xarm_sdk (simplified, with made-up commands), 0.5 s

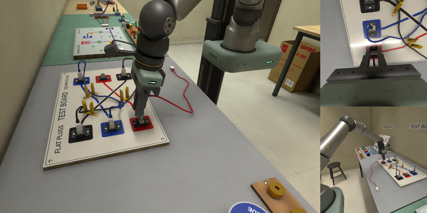R 401 -564 865, 0 -21 -98, -100 1 0, 21. Camera 823 -648 1172, -78 27 -57, 30 95 4
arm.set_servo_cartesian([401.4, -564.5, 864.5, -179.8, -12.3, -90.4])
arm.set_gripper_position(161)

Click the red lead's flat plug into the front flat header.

arm.set_servo_cartesian([400.7, -563.1, 843.6, -180.0, -12.1, -90.1])
arm.set_gripper_position(88)
